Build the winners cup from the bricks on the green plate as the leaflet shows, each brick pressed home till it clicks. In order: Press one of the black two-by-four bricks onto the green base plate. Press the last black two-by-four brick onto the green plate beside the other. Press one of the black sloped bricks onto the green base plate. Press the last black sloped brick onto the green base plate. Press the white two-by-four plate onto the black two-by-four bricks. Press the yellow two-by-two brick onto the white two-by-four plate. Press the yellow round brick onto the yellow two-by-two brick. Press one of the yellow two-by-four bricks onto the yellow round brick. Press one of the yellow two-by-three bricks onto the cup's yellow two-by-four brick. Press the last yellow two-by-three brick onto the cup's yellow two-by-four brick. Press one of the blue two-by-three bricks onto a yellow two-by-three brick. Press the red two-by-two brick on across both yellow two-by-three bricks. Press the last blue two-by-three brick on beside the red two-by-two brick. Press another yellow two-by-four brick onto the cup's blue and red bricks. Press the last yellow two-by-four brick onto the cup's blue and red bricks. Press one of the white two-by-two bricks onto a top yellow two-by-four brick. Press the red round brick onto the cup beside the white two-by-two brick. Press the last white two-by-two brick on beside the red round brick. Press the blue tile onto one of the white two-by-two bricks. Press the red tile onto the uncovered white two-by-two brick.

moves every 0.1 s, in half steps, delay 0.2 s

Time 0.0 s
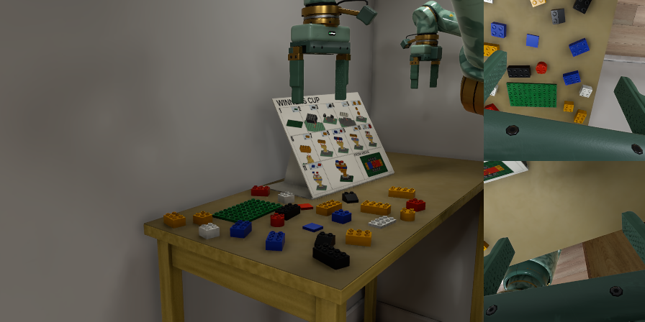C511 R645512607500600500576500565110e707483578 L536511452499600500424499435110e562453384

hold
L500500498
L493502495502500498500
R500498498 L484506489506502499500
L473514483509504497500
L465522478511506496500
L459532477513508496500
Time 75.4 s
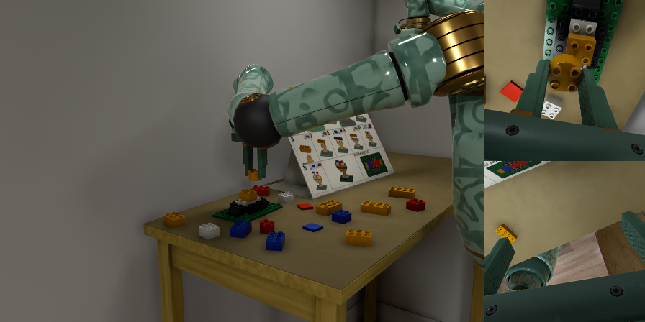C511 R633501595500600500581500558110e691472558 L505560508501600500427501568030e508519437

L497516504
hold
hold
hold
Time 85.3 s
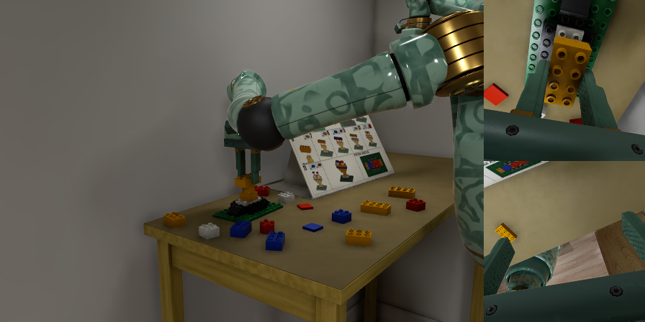C511 R634501594500600500581500558110e691472558 L502563509500600500421500561030e509520438

L498510498
L500502498500500500513
L500500498
hold
L502496498
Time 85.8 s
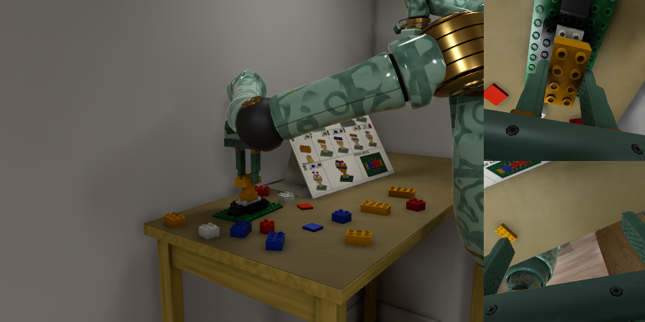C511 R633501595500600500581500558110e691472558 L502563509500600500421500561042e509520438

L502494498
L500482500
L498468500500496500500
L494462497500486500500
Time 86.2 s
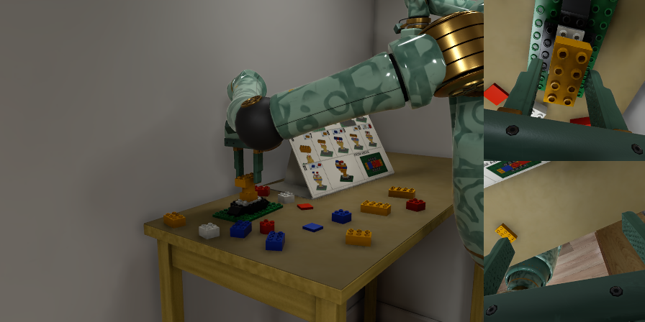C511 R633501595500600500581500558110e691472558 L502562509500600500421500561043e509520438

L487464494500478500508
L476474488500474500500
L466486484500472500500
L460496483500470500500
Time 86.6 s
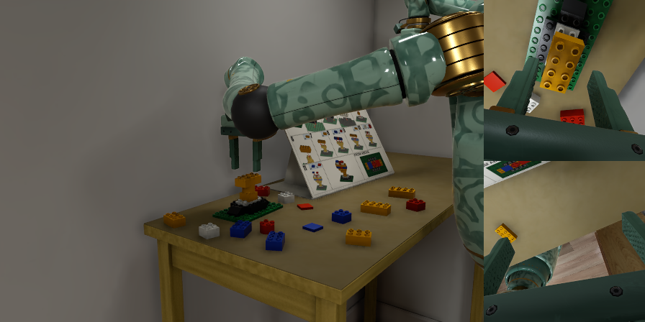C511 R633501595500600500581500558110e691472558 L500555508500600501414500552051e507515438

L456500482500468500500e498500489
L451508479500466500500
L449512477500462500500
L451516477500462500500
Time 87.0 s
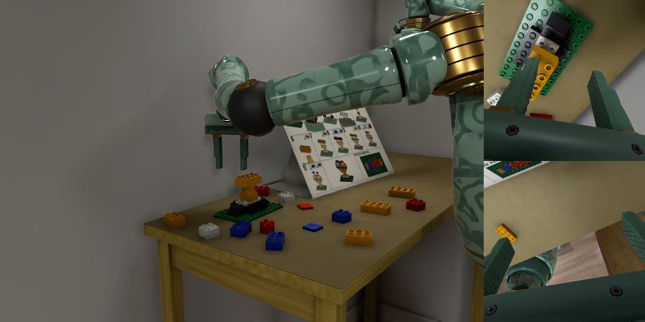C511 R633501595500600500581500558110e691472558 L491554504500600500405500530051e506513435

L451516479500462500500
L451518479500462502500
L451518479500462502500
L451518477500464500500
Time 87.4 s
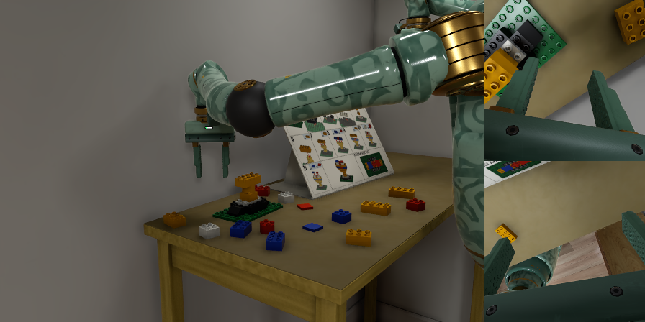C511 R633501595500600500581500558110e691472558 L480558500501600500400501501051e505513433

L451518477500464500500
L453522480502462502500
L452524481502462502500
L456526482500464500500
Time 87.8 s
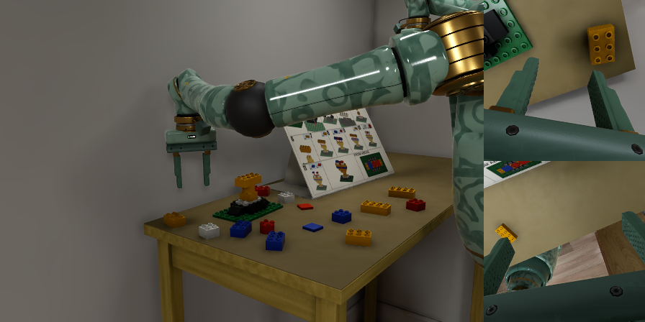C511 R633501595500600500581500558110e691472558 L469562495501600500404501473051e505513433

L464526484500468500500
L474528487500472502500
L481528491500476502500
L490524496500484502500
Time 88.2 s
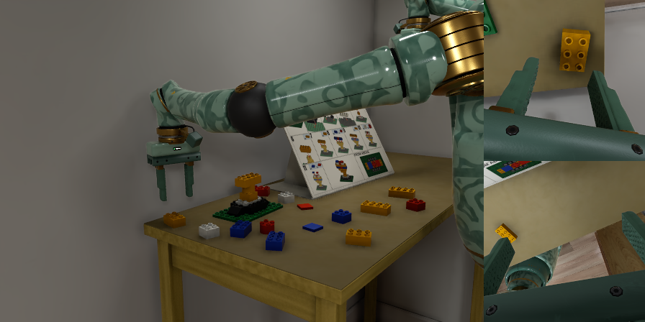C511 R633501595500600500581500558110e691472558 L460568491501600500414501449051e506514435

L498518500500492500500
L500508500500496500500
hold
hold
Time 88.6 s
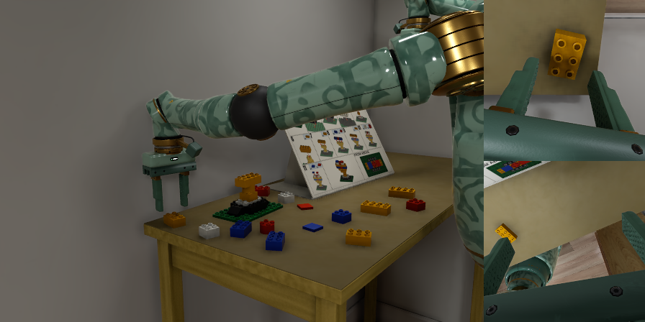C511 R633501595500600500581500558110e691472558 L458573490501600500420501440051e507515437

L500508498
L500518498
L502526500
L502528500
